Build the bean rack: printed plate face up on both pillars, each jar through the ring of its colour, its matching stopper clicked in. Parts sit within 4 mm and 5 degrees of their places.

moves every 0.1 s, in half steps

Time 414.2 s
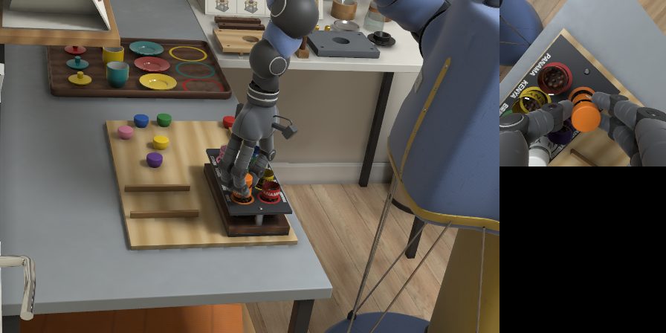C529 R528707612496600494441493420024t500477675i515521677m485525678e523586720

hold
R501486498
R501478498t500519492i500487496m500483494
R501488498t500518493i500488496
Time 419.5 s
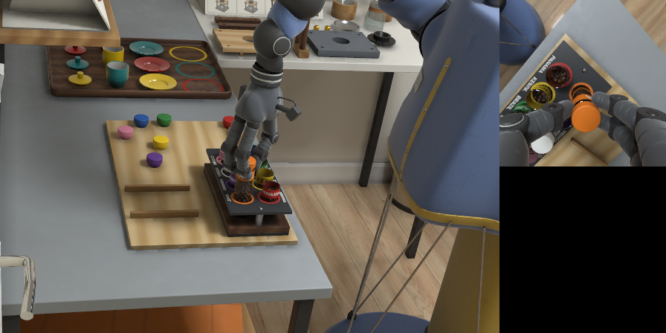C529 R528697612496600495441493420023t500477675i515521678m485525678e526581721

R504516498
R504524498
R504528498
R503530500
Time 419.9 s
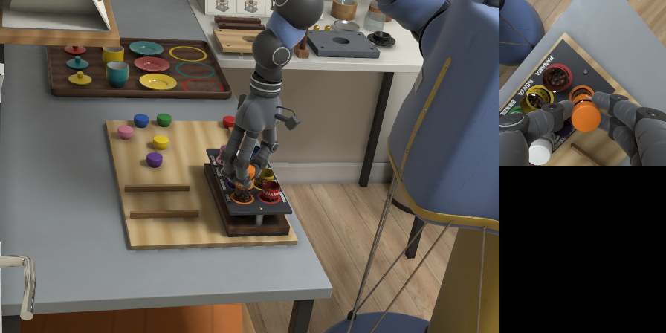C529 R529702612496600495441493420023t500477675i515521678m485525678e525584720

R503528500
R501522498
R501514498
R503506500
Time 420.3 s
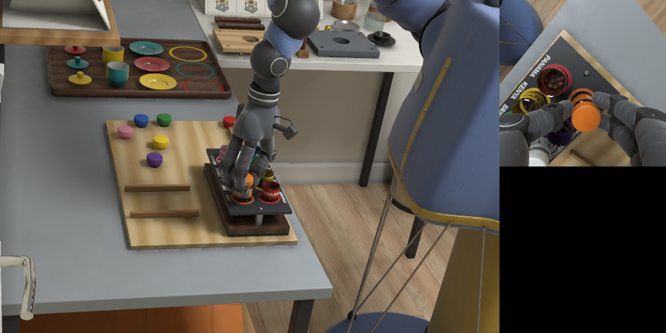C529 R529707612496600495441493420023t500477675i515521678m485525678e523587719

Re499500502
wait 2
Rt500517493i500489496m500485495
Rt500506498i500496499m500495499
Rt500499500i500501500m500501500
Rt500498500i500502500m500502500
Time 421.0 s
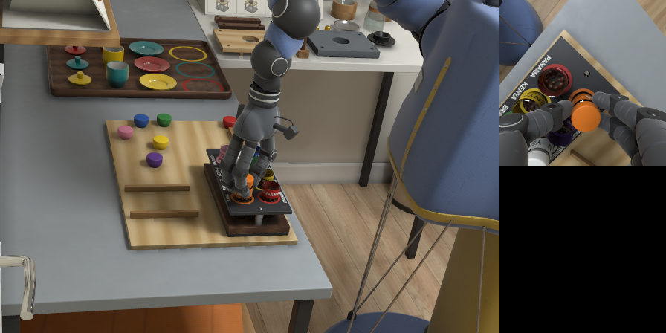C529 R529707612496600495441493420027t500475675i515523678m485527678e523587719

Rt500497500i500503500m500503500
Rt500496500i500504500m500504500
Rt500494501i500508500m500504500
Ri500506500m500502500
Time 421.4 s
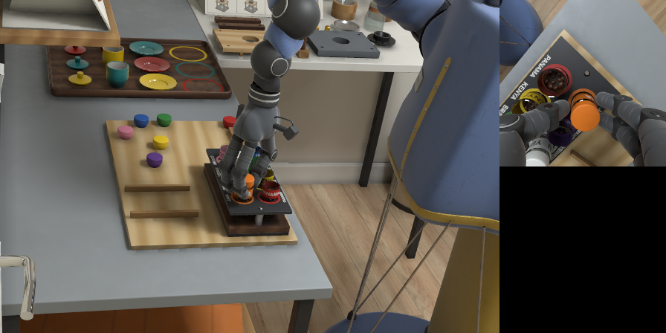C529 R529707612496600495441493420037t500470676i515528678m485531678e523587719

hold
hold
hold
R501490498
R501482498
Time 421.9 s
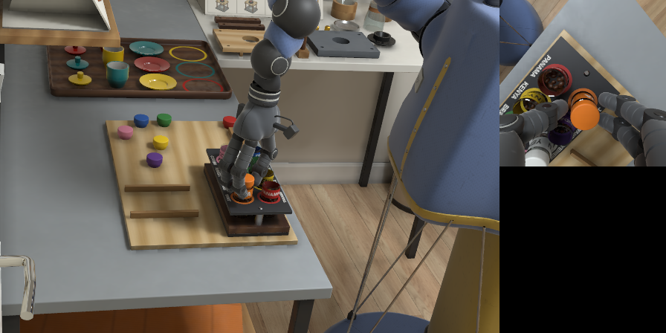C529 R529706612496600495441493420040t500468676i515531678m485531678e523586719

R500480500
R500484500
R500490500
hold
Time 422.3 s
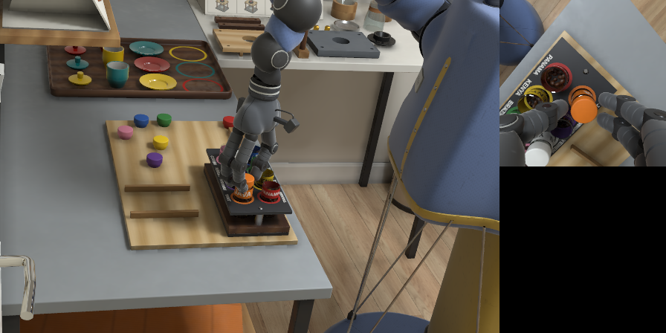C529 R528703612496600495441493420040t500468676i515531678m485531678e524585720

hold
Rt500505500i500495500m500494500
hold
Ri500495500
Rt500505500i500495500m500494500
Ri500495500m500494500
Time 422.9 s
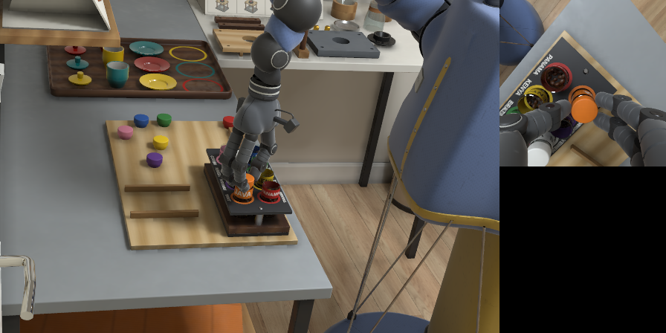C529 R528703612496600495441493420030t500473676i515526678m485526678e524585720

Rt500499500i500495500m500499500
Rt500504499i500498499m500496499
Rt500512496i500493498m500491497
Rt500520493i500488496m500486495
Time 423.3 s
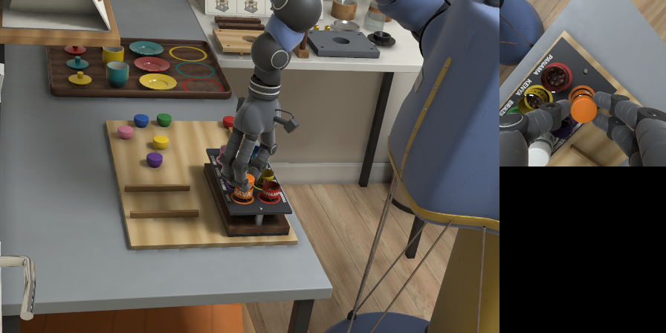C529 R528703612496600495441493420026t500474677i515523678m485524679e524585720

Rt500515495i500490497m500488496
Ri500489497m500487496
Rt500514495
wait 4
R503504500
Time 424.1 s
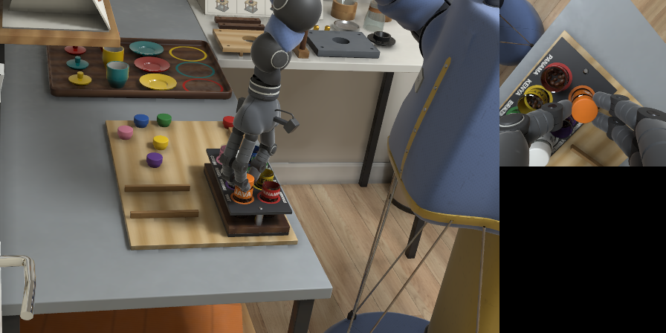C529 R528703612496600495441493420025t500476676i515523678m485523678e524585720

R503512500
R503518500t500515495i500489496
R503522500t500517494i500487495m500485495
R503522500t500519493i500485495m500484495e494512498
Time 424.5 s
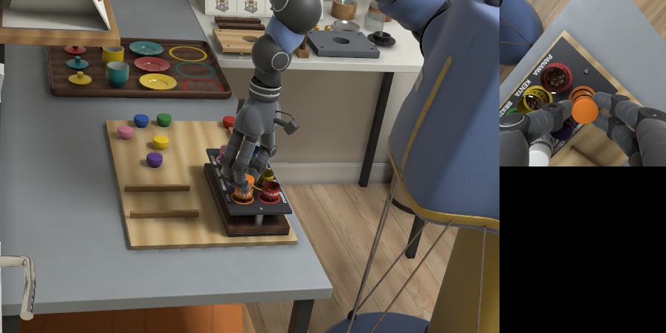C529 R528704612495600494441493420024t500477676i515523677m485523678e523586720

Rm500483494e496510499
hold
Rt500519493
Rt500514495i500488497m500487496
R501510498t500505499i500496499m500495499
R501500498t500499500i500501500m500501500
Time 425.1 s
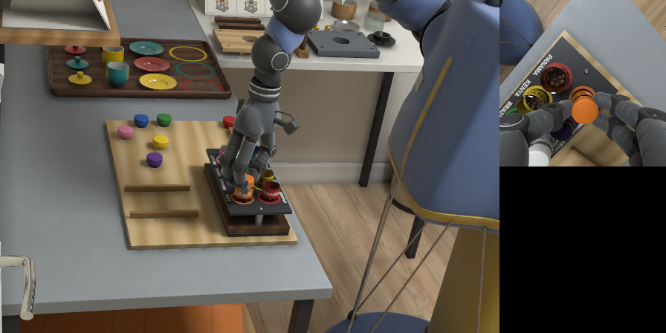C529 R528704612496600494441493420024t500476676i515523677m485523678e524585720

R501498498500500500500t500498500i500502500m500502500
R501494498t500497500i500503500m500503500
R504484498t500497500i500504500m500504500
R502470501t500495500i500505500m500506500
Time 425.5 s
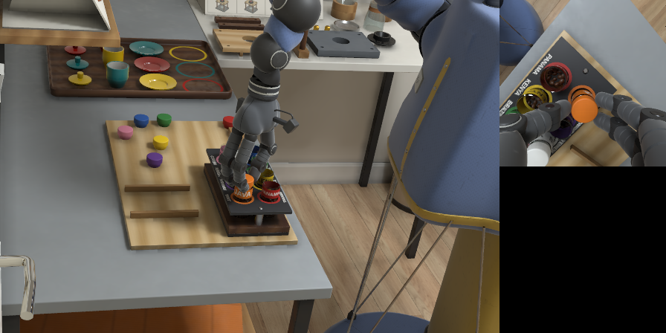C529 R528703612496600494441493420031t500473676i515526678m485527678e524585721

R493458510500492500500m500504500e512474521
R478452524500482500500
R457462546500478500500t500498501
R439480565502476501500
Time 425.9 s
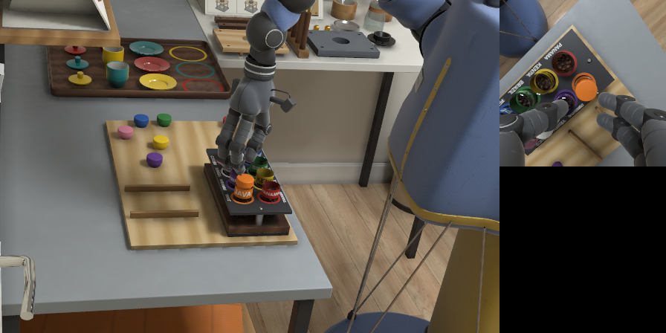C529 R525695616496600494448493415039t500469676i515530678m485531678e526579728

R429496575502476501500e495496573
R429502575502476501500e496498571
R432506574502478501500e496502568
R431508573502478501500e495504565
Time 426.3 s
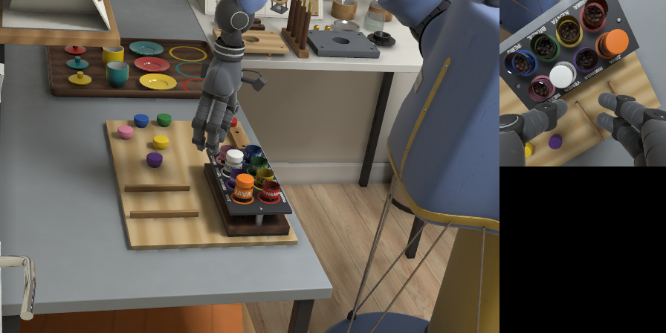C529 R508695634497600493465493407040t500468677i515530678m485531678e526578743

R431510573502476501500e496506561
R431514573502476501500e497508559
R431516573502478501500e498510555
R431518573500478503500e499510553
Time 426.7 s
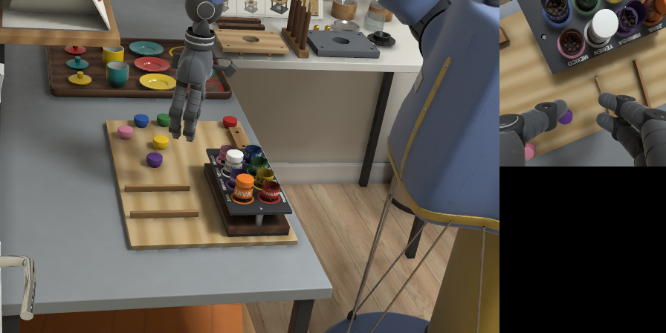C529 R494698650498600493482493402040t500468677i515530678m485531678e525580756

R432518572500476503500e498512548
R432520572500476503500e497514545
R432524572502476501500e497516539
R434526571502476501500e496518534
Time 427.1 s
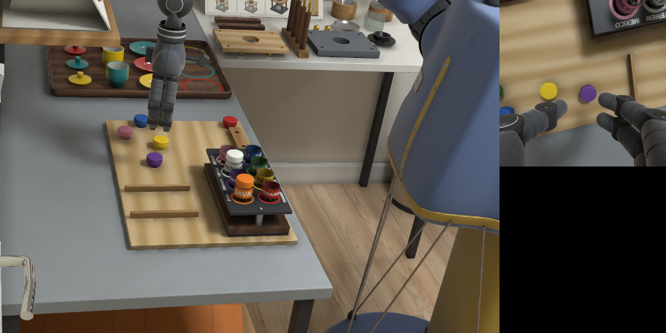C529 R481702664498600493497493400040t500468677i515530678m485531678e525582766

R433528570500478503500e496518534
R436530570500478503500e495518528
R439532565500476503500e494520523
R448530556500478503500e492520519
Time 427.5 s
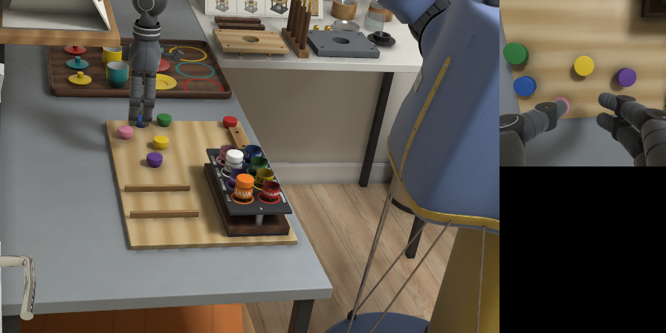C529 R465710681499600492517492402040t500468677i515530678m485531678e525585772

R460526543500482503500e492518511
R472518529500486503500
R488510513
hold
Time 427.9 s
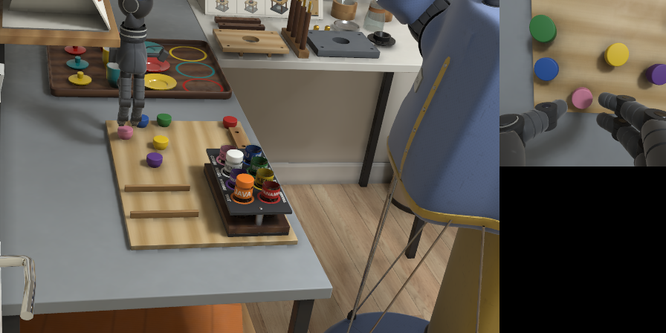C529 R458714688499600492527492404040t500468677i515530678m485531678e524587775

hold
R503496500
hold
hold
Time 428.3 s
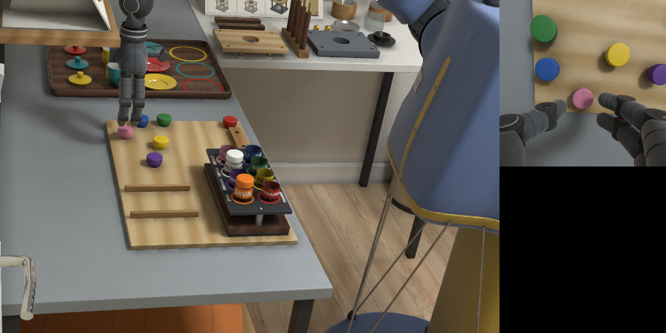C529 R458714688499600492527493404040t500468677i515530678m485531678e524587775

R501518498
R501536498
R501544498
R501536498500500500500t500505500i500497501m500496500
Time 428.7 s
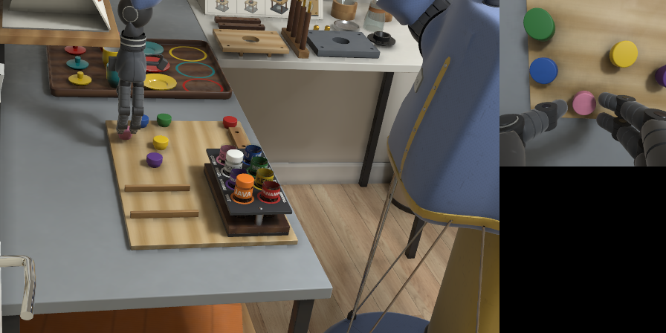C529 R458721688499600492527493404040t500468677i515530678m485531678e522591775

R504524498t500506500i500496501m500495500
R502508497t500506500i500496500m500495500
R502500497t500506500i500494500m500495500
Rt500506500i500494500m500495500
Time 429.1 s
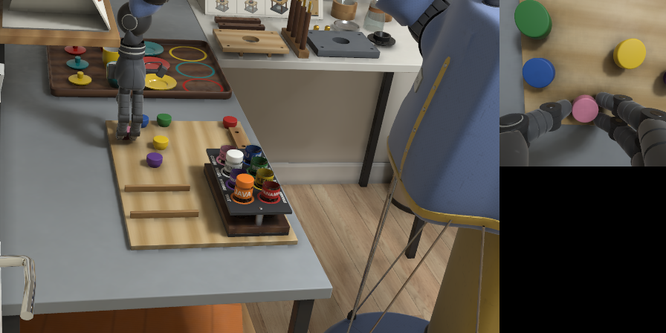C529 R458724688499600492527493404029t500474677i515526678m485525678e521594775

Rt500501500m500495500
Rt500504498i500498499m500497499
Rt500510496i500493497m500493497
Rt500517494i500490496m500490496
R501494498t500517494i500489496m500489496
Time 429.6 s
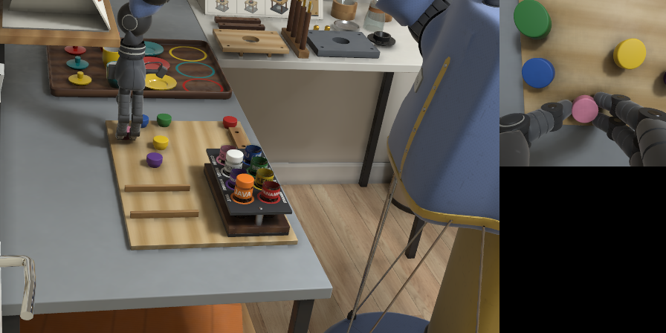C529 R458724688499600492527493404025t500476676i515524678m485523678e521594775

R503480500500494500500i500488496e505488493
R508466496500486500500m500488496
R526454481500470500500
R548452468500454500500
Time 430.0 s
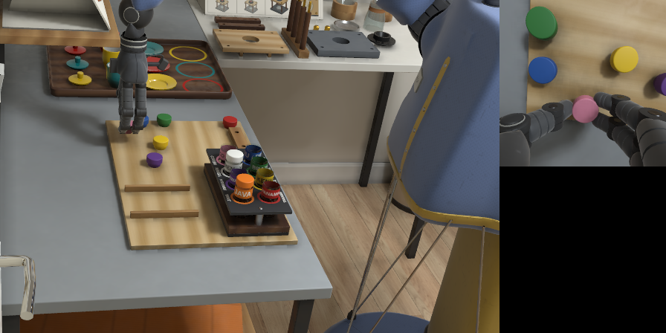C529 R460719687500600492538492408024t500477676i515524678m485523678e523589774

R566450456502446501500
R575454450503446500500e522452466
R580458446501444498500e523452465
R581462445500444497500e522458466
